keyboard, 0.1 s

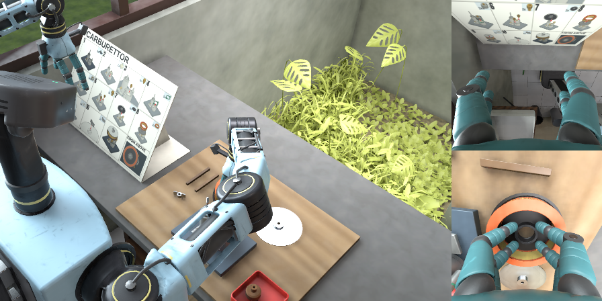R 74 1016 906, 1 100 0, 60 0 80, 26, tips 18 -21 131, 19 21 131, -19 22 131, -19 -22 131. L -393 780 1078, 0 100 0, 73 0 -69, 112, tips 19 66 131, 19 -66 131, -19 -66 131, -19 66 131. Base. Camera 1054, 3 69 72, 100 -4 0

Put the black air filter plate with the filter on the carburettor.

-
